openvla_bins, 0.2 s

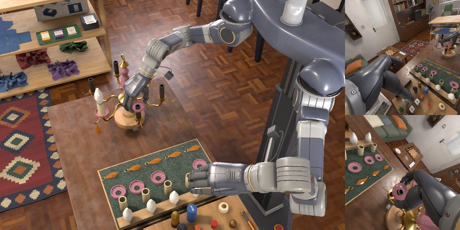R -136 -38 1441, -2 67 74, -76 47 -44, 50, tips 15 14 124, 23 78 125, 6 79 125, -10 43 56, -22 42 51. L 110 163 938, -13 35 93, 98 16 8, 96, tips 15 12 123, 21 -106 124, 4 -106 125, -13 -107 122, -28 -104 102. Base. Camera 1217, 0 -70 -72

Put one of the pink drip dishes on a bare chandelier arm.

128 137 138 128 128 128 94 128 128 128 128 128 128 128 128 128 128 128 128 128 128 128 128 128 128 128 128 128 255 128 128 128 128 128 128 128 128 128 128 128 128 128 128 128 128 128 128
